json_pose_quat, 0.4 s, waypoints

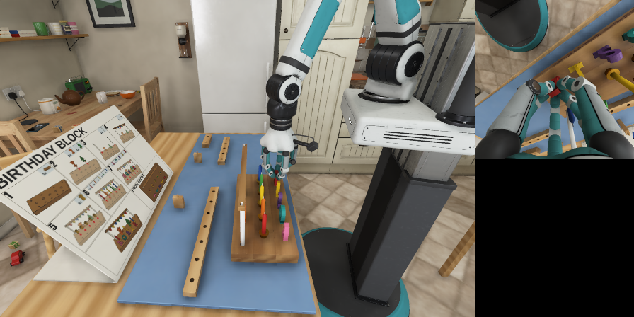R 360 244 85, 0 0 -100, 97 24 0, 11, tips 0 -13 148, 17 -4 147, 8 12 147, -8 12 147, -18 -5 147. Base. Camera 311 825 473, 25 -83 -51, -96 -27 -2
{"arm": {"position": [0.360, 0.244, 0.085], "rotation": [0.000, 0.618, 0.786, 0.000], "gripper": 0.011, "thumb": [0.000, -0.013, 0.148], "index": [0.017, -0.004, 0.147], "middle": [0.008, 0.012, 0.147], "ring": [-0.008, 0.012, 0.147], "little": [-0.018, -0.005, 0.147]}, "base": [0.000, 0.000, 0.000]}

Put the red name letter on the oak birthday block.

{"arm": {"position": [0.360, 0.244, 0.089], "gripper": 0.027, "thumb": [0.000, -0.022, 0.147], "index": [0.025, -0.007, 0.146], "middle": [0.013, 0.018, 0.146], "ring": [-0.014, 0.019, 0.147], "little": [-0.025, -0.008, 0.146]}}
